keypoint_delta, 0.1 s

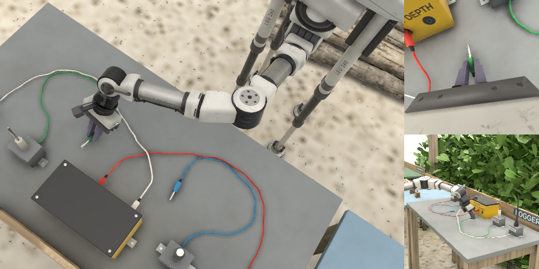R -195 1192 447, -31 88 -36, -75 1 66, 14. Base. Camera 1236, 11 93 36, 99 -11 0

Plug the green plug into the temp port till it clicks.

R520472481493500508512500489 B500500500
